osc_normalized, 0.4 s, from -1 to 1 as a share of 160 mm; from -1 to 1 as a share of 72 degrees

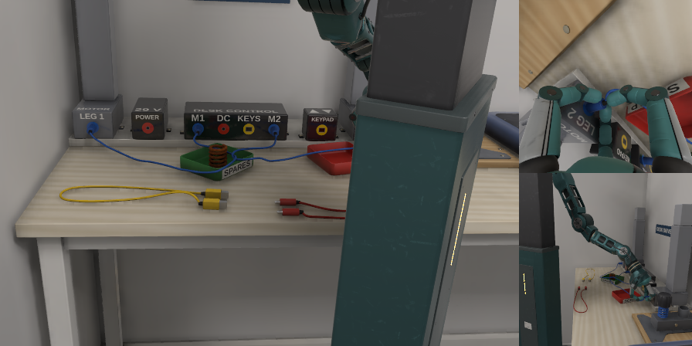R 77 -495 810, 16 -24 -96, 51 85 -12, 11, tips 0 -15 136, 9 5 131, -13 8 135. Base. Camera -233 637 1189, 43 -82 -38, -88 -48 4

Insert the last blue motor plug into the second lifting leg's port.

[-0.002, -0.004, -0.003, 0.003, -0.002, -0.001, 0.60, 0.000, -0.064, 0.027, 0.094, 0.055, 0.039, -0.082, 0.048, 0.041, 0.000, 0.000, 0.000]
